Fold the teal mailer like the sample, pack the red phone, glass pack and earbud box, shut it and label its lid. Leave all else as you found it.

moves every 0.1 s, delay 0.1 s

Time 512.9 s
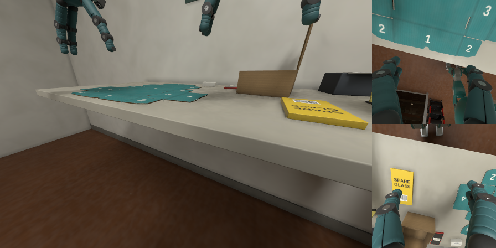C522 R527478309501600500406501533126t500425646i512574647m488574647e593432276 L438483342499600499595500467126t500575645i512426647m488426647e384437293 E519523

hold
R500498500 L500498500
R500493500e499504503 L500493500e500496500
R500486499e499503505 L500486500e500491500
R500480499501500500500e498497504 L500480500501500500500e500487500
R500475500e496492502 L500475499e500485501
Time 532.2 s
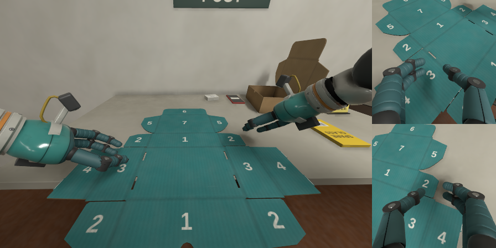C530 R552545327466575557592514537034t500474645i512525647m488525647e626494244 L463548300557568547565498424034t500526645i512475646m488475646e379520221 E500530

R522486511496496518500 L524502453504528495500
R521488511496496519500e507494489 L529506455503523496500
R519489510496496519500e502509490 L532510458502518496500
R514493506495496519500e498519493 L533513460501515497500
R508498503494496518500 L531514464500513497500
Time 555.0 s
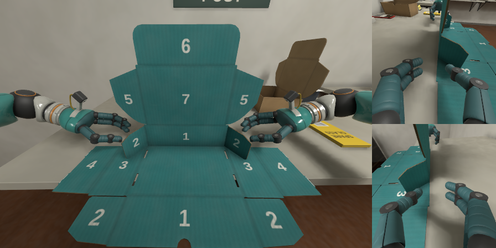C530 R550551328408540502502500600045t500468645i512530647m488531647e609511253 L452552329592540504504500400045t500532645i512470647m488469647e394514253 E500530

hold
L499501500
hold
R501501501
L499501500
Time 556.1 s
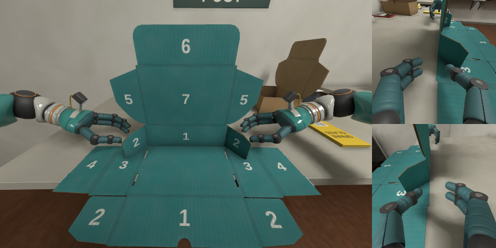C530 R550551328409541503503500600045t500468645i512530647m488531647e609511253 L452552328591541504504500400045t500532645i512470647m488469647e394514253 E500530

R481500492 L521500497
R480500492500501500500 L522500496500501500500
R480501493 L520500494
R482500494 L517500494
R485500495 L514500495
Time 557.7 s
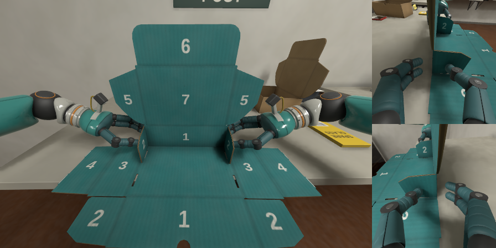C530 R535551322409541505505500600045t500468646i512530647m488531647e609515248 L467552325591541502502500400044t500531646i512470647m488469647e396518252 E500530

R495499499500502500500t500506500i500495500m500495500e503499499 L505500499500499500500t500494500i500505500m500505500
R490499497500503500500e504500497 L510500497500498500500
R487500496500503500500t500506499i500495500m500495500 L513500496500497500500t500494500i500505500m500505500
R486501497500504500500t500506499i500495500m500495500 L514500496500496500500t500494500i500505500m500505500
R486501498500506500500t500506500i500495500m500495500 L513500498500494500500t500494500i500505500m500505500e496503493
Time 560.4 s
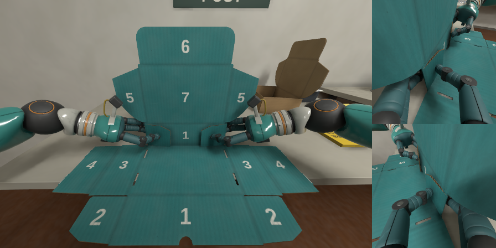C530 R523551325413540528531500595006t500490644i512512646m488513646e611518243 L478552325587540529532500405004t500510643i512490645m488488645e393522243 E500530

R507500494500494500500t500496500i500504500m500504500 L493500494500506500500t500503500i500496500m500496500
R508500495500494500500t500484501i500514500m500514500 L492500494500506500500t500515501i500484500m500486500
R509500495500493500500t500478501i500519500m500519500 L492500494500507500500t500521502i500480500m500481500
R510500495500493500500t500478501i500516501m500514501 L490500495500507500500t500523502i500482500m500484501
R514500497500494500500t500489501i500507501m500505501 L486500496500506500500t500517501i500492501m500493501
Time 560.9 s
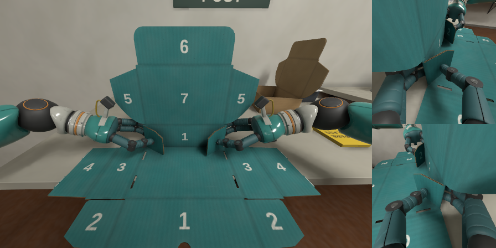C530 R527551321410540518519500598032t500475645i512524646m488525646e611518244 L474552322589540519521500402031t500524644i512476646m488476646e392521243 E500530

R518499498500495500500t500499501i500500501 L481500497500505500500t500503501i500499501m500499501
R524498499501496499500t500504500 L476498498500504501500t500496500m500502500
R530494500502497498500t500504500m500499500 L470494499502502502500t500494500i500502500
R534480498507501494500e525479489 L467480497507499506500t500496500
R534467496511504489500 L466468494511496511500
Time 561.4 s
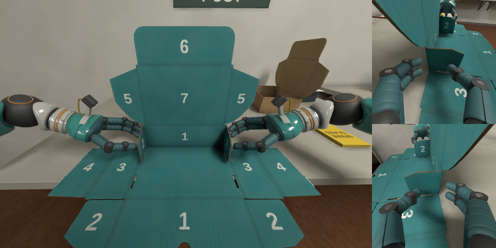C530 R538550320410541510511498599046t500467645i512531647m488531647e614515243 L463550321590541513513502401048t500534645i512468647m488469647e389518243 E500530

R529463494512505488500 L471464493512495512500
R522471494510504491500 L478471493510496510500e473473483
R512484497506502495500 L488483496506498506500
hold
R500499501 L500500501
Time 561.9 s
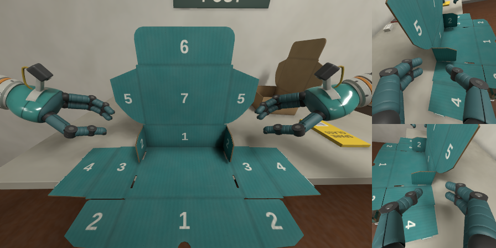C530 R552535318419553525516479596045t500468645i512530647m488531647e628501234 L449536318580553527517522404045t500532645i512469647m488469646e374505234 E500530

hold
hold
hold
B496500501
B484499502
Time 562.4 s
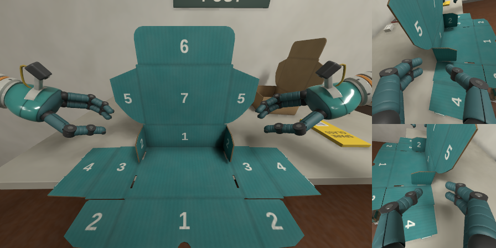C530 R552535318419553525516479596045t500468645i512530647m488531647e628501234 L449535318580553527517522404045t500532645i512469647m488469646e374505234 E500530

B468498503
R500498495 B455497505
B451497505
R500499498501501500500 B456497505
B470498503
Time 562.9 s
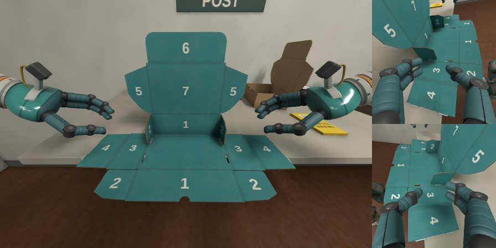C530 R552535318419553525516478596045t500468645i512530647m488531647e628501237 L449535318581553527517523404045t500532645i512469647m488469646e374506237 E500530

B487499502
hold
hold
hold
hold
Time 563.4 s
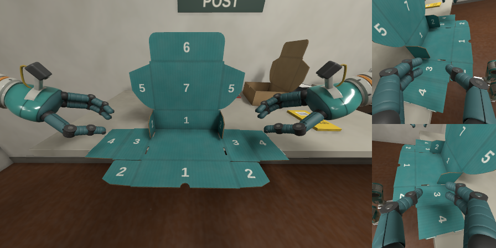C530 R552535318419553526516478596045t500468645i512530647m488531647e629501233 L449536318580553527517522404045t500532645i512469647m488469646e374505233 E500530

hold
hold
hold
R501503496504497500500t500501500i500499500m500499500 L499503497504503500500
R503506491509494501500t500508499i500493499m500493499 L498506493509507499500t500492498i500506499m500506499
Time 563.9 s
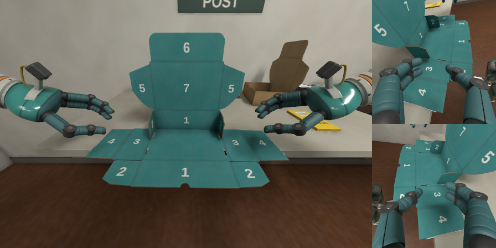C530 R552535318419553526516477596045t500468645i512530647m488531647e629501234 L449536318581553527517523404045t500532645i512469647m488469646e374505234 E500530

R505512483516489501500t500503500i500496500m500496500 L496511487516512498500t500497500i500503500m500503500
R506517478523485502500t500508499i500494499m500493499 L495515483522517498500t500493499i500506499m500506499
R507520474526482502500t500517494i500486496m500486496 L494518481525520498500t500483495i500514497m500513497
R507520474527481502500t500499500i500501500m500501500 L494519481527521498500t500496500i500503500m500503500
R506521476529482502500i500503501m500504501 L495520482528520498500t500504501i500498501m500498501
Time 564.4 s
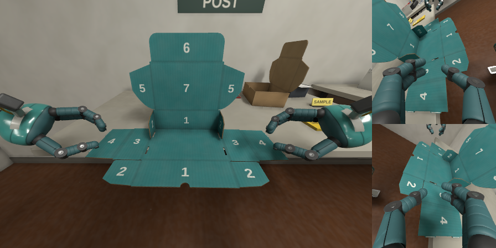C530 R555542307412541522494444582021t500482643i512520645m488519645e627510223 L446543310589541520492556417023t500519643i512479645m488479645e377515227 E500530

R505522479530484502500t500490503i500507502 L496521483529518497500t500510503
R502523484531486503500m500503501 L498522487531515497500m500496501
R500524488532488503500 L500524490532513496500
R498524491531490503500e481521494 L502525492532510496500
R498523494529492503500e482518498 L502523494530508496500
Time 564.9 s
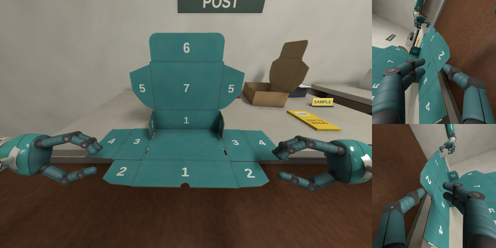C530 R557554297405526517481408534035t500473645i512525646m488526647e618525214 L445554302596526512480591465035t500527645i512474646m488475646e386526222 E500530

R498518496522494502500 L501518495523506497500
R499511497514496502500 L501511497516504498500
R500505499507498501500 L501506499508502499500
hold
hold
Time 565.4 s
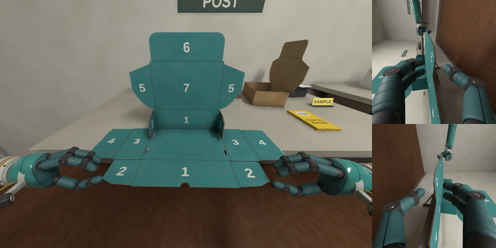C530 R556561296403517516483401505036t500473645i512525646m488526647e611531214 L446561300598517511483598497035t500527645i512474646m488474646e393532222 E500530

hold
R494500500t500504500i500495500m500495500 L505500499t500496500i500505500m500505500
R488501499 L512500497
R480502498501500500500t500504500m500495500 L520501494501500500500t500496500
R476503499t500504500i500495500m500495500 L526502493t500496500i500505500m500505500e506505492
R479502499t500504500i500496500m500495500 L523502494t500496500i500505500m500504500
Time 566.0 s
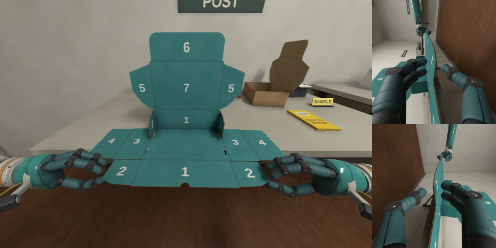C530 R551561295403517516483402504028t500477645i512521646m488522647e609532214 L451561299598518511482598497028t500524645i512479646m488479646e395534220 E500530

R485502499t500504500i500495500m500495500 L516500496t500496500m500504500
R493502499t500504500i500495500m500495500 L508501497t500496500i500505500m500505500
R498500500t500504500i500495500m500495500 Lt500496500i500505500
Rt500504500i500495500m500495500 Lt500496500m500504500
Rt500504500i500495500m500495500 Lt500496500i500505500m500505500
